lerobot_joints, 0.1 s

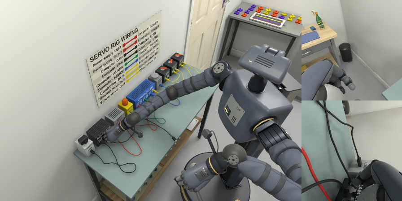R joints 49 22 -48 69 14 -49 -13, 746 -206 46, 44 -49 -75, 76 65 2, 5, tips 16 33 124, 16 59 126, 7 45 62, -10 43 56, -22 42 51. L joints 143 72 -117 124 -98 68 -92, 499 262 382, 22 -41 -88, -91 -42 -3, 9, tips 16 -30 124, 15 -64 125, 6 -43 74, -10 -40 66, -22 -39 59. Torso joints 706. Base. Camera 704 581 1172, -18 -66 -73, -96 27 0
{"right_j1.pos": 48.8, "right_j2.pos": 21.8, "right_j3.pos": -48.0, "right_j4.pos": 68.5, "right_j5.pos": 14.0, "right_j6.pos": -49.3, "right_j7.pos": -12.9, "right_grip.pos": 5, "right_thumb_x.pos": 16.3, "right_thumb_y.pos": 32.7, "right_thumb_z.pos": 124.2, "right_index_x.pos": 15.6, "right_index_y.pos": 59.0, "right_index_z.pos": 125.9, "right_middle_x.pos": 6.8, "right_middle_y.pos": 45.4, "right_middle_z.pos": 62.5, "right_ring_x.pos": -10.1, "right_ring_y.pos": 43.2, "right_ring_z.pos": 55.5, "right_little_x.pos": -21.9, "right_little_y.pos": 41.8, "right_little_z.pos": 51.0, "left_j1.pos": 142.7, "left_j2.pos": 71.6, "left_j3.pos": -117.2, "left_j4.pos": 123.6, "left_j5.pos": -97.6, "left_j6.pos": 67.8, "left_j7.pos": -91.7, "left_grip.pos": 9, "left_thumb_x.pos": 15.6, "left_thumb_y.pos": -29.5, "left_thumb_z.pos": 123.9, "left_index_x.pos": 15.5, "left_index_y.pos": -64.1, "left_index_z.pos": 125.2, "left_middle_x.pos": 6.1, "left_middle_y.pos": -43.1, "left_middle_z.pos": 74.0, "left_ring_x.pos": -10.0, "left_ring_y.pos": -40.1, "left_ring_z.pos": 65.9, "left_little_x.pos": -21.6, "left_little_y.pos": -39.3, "left_little_z.pos": 59.4, "t1.pos": 705.7, "forward.pos": 0.0, "left.pos": 0.0, "turn_left.pos": 0.0}

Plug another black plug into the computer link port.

{"right_j1.pos": 48.8, "right_j2.pos": 21.8, "right_j3.pos": -48.0, "right_j4.pos": 68.4, "right_j5.pos": 14.0, "right_j6.pos": -49.2, "right_j7.pos": -12.9, "right_grip.pos": 0, "right_thumb_x.pos": 16.3, "right_thumb_y.pos": 51.7, "right_thumb_z.pos": 118.2, "right_index_x.pos": 18.6, "right_index_y.pos": 41.0, "right_index_z.pos": 118.9, "right_middle_x.pos": 6.7, "right_middle_y.pos": 45.4, "right_middle_z.pos": 62.4, "right_ring_x.pos": -10.2, "right_ring_y.pos": 43.5, "right_ring_z.pos": 55.3, "right_little_x.pos": -21.4, "right_little_y.pos": 41.3, "right_little_z.pos": 51.7, "left_j1.pos": 142.7, "left_j2.pos": 71.5, "left_j3.pos": -117.2, "left_j4.pos": 123.6, "left_j5.pos": -97.6, "left_j6.pos": 67.8, "left_j7.pos": -91.7, "left_grip.pos": 10, "left_thumb_x.pos": 16.0, "left_thumb_y.pos": -30.0, "left_thumb_z.pos": 123.9, "left_index_x.pos": 15.4, "left_index_y.pos": -63.9, "left_index_z.pos": 125.1, "left_middle_x.pos": 5.9, "left_middle_y.pos": -43.3, "left_middle_z.pos": 73.6, "left_ring_x.pos": -10.0, "left_ring_y.pos": -40.0, "left_ring_z.pos": 65.5, "left_little_x.pos": -21.4, "left_little_y.pos": -39.2, "left_little_z.pos": 59.6, "t1.pos": 705.7, "forward.pos": 0.1, "left.pos": 0.0, "turn_left.pos": 0.0}
